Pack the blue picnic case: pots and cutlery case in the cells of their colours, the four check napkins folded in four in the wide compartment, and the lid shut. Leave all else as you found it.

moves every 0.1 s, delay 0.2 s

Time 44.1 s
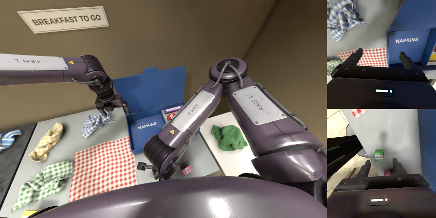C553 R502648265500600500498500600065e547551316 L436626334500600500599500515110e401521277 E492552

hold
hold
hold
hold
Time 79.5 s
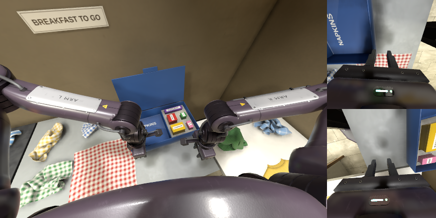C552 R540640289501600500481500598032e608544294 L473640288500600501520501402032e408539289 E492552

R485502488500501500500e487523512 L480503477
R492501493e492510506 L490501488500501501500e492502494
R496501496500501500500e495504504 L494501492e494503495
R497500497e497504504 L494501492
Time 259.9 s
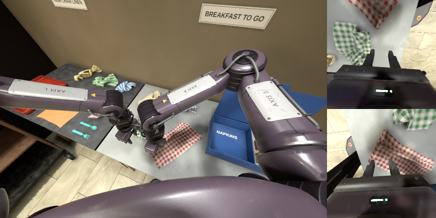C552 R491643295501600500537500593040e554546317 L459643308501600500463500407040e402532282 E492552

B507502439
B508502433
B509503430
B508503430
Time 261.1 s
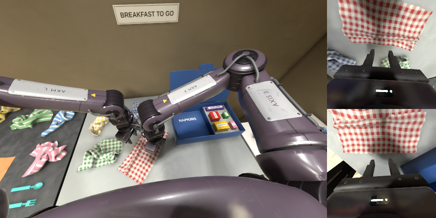C553 R491643295501600500537500593040e554545316 L458644307501600499463500407040e402532282 E492552

hold
hold
hold
R501511499500500500504 L501511499500500500504
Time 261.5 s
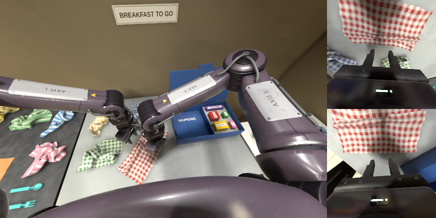C552 R491643295501600500537500593040e555545316 L459643307501600500463500407040e402532283 E492552

R501522497 L501522498
R500526497 L500525498500499501500e504521508
R500525498501499501500 L500524499e500526506
R500524497 L501524498e499529504
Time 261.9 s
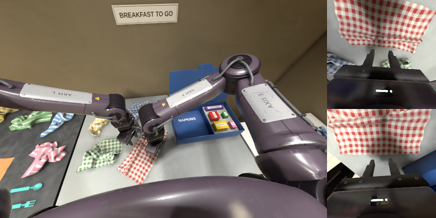C552 R491650295501600500537500593044e554549316 L458650307501600499463500407041e403535285 E492552

R501523497 L500523498501499500500e498526502
R501520498 L500520499e500521502
R500517499 L501518499e503516503
R501516499e498507500 L501516499e502518501
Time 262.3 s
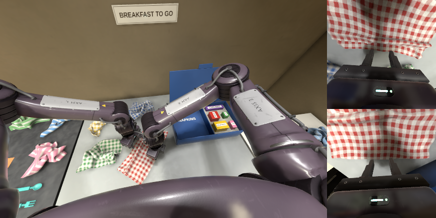C553 R491661294500600500536500593044e552556316 L458661307500600500465500406044e402547286 E492552

R501513499e499508499 L501514499e498519500
R501507500 L500508499e499511499
R501502499 Le501504500
hold
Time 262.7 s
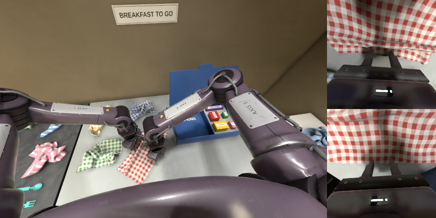C553 R491668294500600500536500593044e550559316 L459668307500600500465500406044e402554286 E492552

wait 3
L501499500
L502499500
hold
L501499499
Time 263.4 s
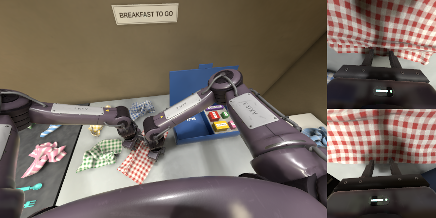C553 R491668294500600500536500593044e550560316 L459668307500600500465500406044e402555286 E492552

R501500500
hold
L501500499
R501501499 L501501499
R501502499 L501502499
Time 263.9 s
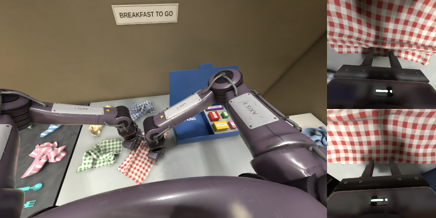C553 R491668294500600500536500593044e550560316 L459668307500600500465500406044e402555286 E492552

R500503499 L500503499
L500504499
L500503499
R501503499
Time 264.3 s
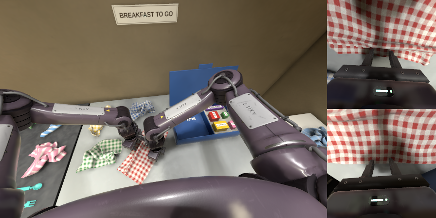C552 R491668294500600500536500593044e550560316 L459668307500600500465500406044e402555287 E492552

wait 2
R501503499500500500497 L500503499500500500497
hold
L500502499
R501503499500500499497
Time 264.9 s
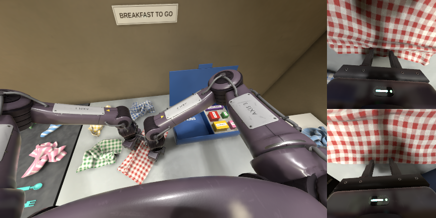C552 R491668295499600500536500593044e551561316 L459668307500600500465500406044e402555287 E492552

R501503499500500499497
L500503499500500500497
R501502500500500500497
L500503499500500500497
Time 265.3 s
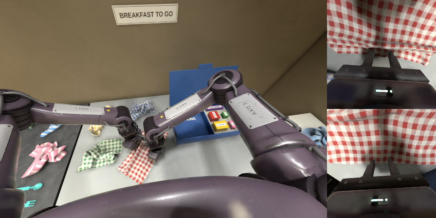C552 R491668294500600500536500593039e550560316 L459668307500600500465500406042e402555287 E492552

R501503499500500500497 L500502499
L500502499500500500497
R501502499500500500497
L500503499500500500497
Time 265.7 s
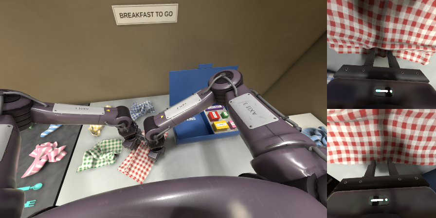C552 R491668294499600500535500593034e550561316 L459668307500600500465500406036e402555287 E492552

R501503499500500499497
L500503499500500500497
R501503499500501500497
L500503499500500500497
